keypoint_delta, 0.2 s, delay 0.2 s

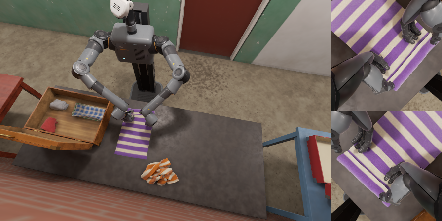R -249 1195 477, 11 63 77, 11 76 -64, 39, tips 17 19 123, 26 75 124, 6 73 124, -15 71 121. L -95 1193 450, 12 63 77, 32 -76 57, 38, tips 17 -19 123, 26 -75 124, 6 -73 124, -15 -70 121. Base. Camera 1999, 2 92 39, 100 -3 0

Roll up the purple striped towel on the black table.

R500483498498514491497504493t500501500i500498500m500500500r500502499 L500482498497515492499505493t500499500i500502500m500499499r499497500 B500500500
